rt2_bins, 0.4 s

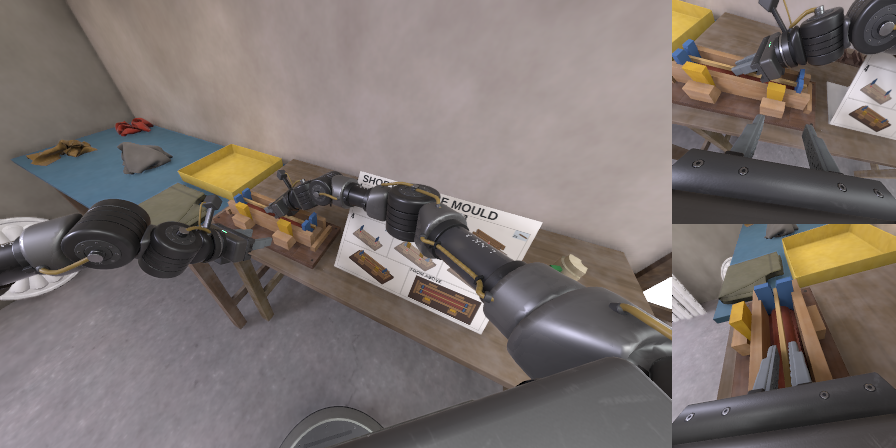R 776 68 81, 54 62 -56, 75 -66 -1, 15. L 554 89 167, 59 -52 -61, -66 -75 0, 54. Base. Camera 130 -19 589, 70 -16 -69, -23 -97 0

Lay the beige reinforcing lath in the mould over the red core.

0 128 128 131 128 128 128 194 128 128 128 128 128 128 130 128 128 128
